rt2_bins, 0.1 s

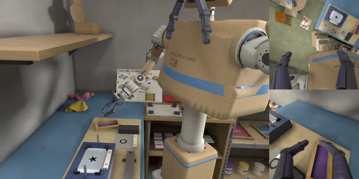R 286 -437 133, 79 8 -61, 9 -100 0, 30, tips 0 -24 146, 0 23 147. L 219 177 624, 0 0 -100, 0 -100 0, 126, tips 0 75 146, 0 -74 147. Base. Camera 531 573 644, -38 -87 -33, -92 39 2

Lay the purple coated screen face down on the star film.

0 120 117 120 128 128 119 193 128 128 128 128 128 128 128 128 128 128 128 128 0 128 128 128 128 128 128 128 128 128
